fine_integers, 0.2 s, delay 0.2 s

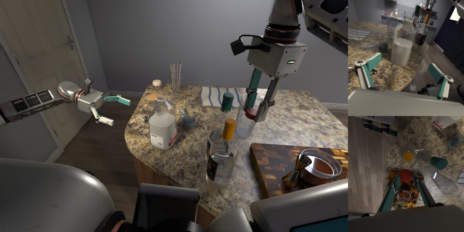R 424 -461 324, 1 1 -100, 93 38 1, 39. L 605 10 153, -12 -96 -26, -99 12 0, 143. Camera 7 -291 590, 80 10 -59, 12 -99 0
42430,-46115,32377,17511,26016,222,3866,60457,1008,15260,12971,-14688,9955,14334

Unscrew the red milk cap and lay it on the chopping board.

38253,-53069,22728,19651,24462,69,2915,58460,7322,18228,13573,-14311,10396,14333
